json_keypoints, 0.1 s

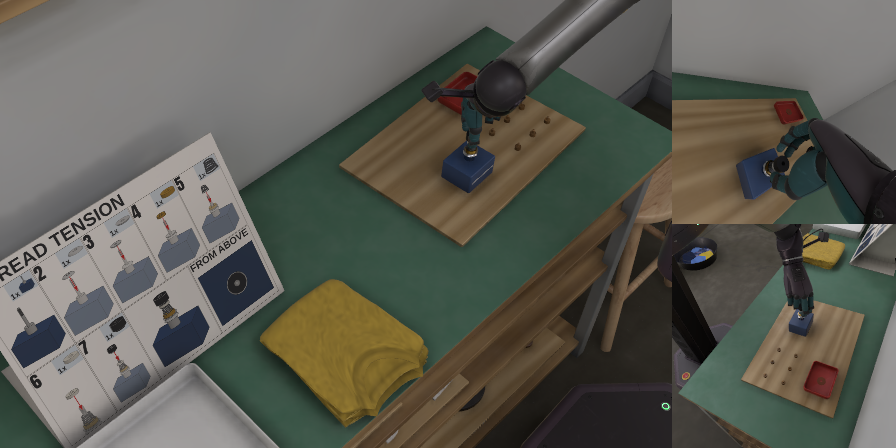R 552 19 113, -1 0 -100, 66 -75 0, 30, tips 15 25 124, 24 69 125, 6 69 125, -10 40 66, -22 39 60. Base. Camera -57 991 1186, 45 -46 -76, -72 -69 0
{"arm": {"points": [552.5, 19.2, 232.6, 535.3, 38.0, 112.7, 568.3, 0.7, 112.5], "thumb": [15.2, 24.5, 124.2], "index": [23.7, 69.4, 125.3], "middle": [5.8, 69.3, 125.1], "ring": [-9.9, 40.2, 65.6], "little": [-21.6, 38.7, 59.5]}, "base": [0.0, 0.0, 0.000]}

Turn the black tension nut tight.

{"arm": {"points": [550.6, 19.4, 232.8, 525.7, 25.3, 113.0, 574.4, 13.6, 112.7], "thumb": [14.9, 24.2, 124.2], "index": [23.7, 70.0, 125.3], "middle": [5.8, 69.8, 125.1], "ring": [-10.0, 40.7, 65.1], "little": [-21.3, 38.7, 59.5]}, "base": [0.1, 0.1, 0.000]}
